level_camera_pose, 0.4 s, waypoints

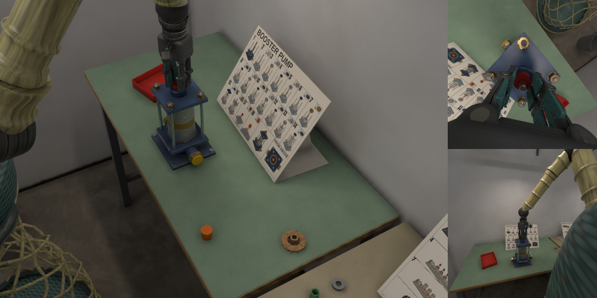R -127 850 1104, -1 100 -1, -85 0 52, 30. Base. Camera 1112, 0 71 70, 100 0 0
R468713526499600499415500552030 B500500500

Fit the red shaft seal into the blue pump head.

R468713526500600499415500553022
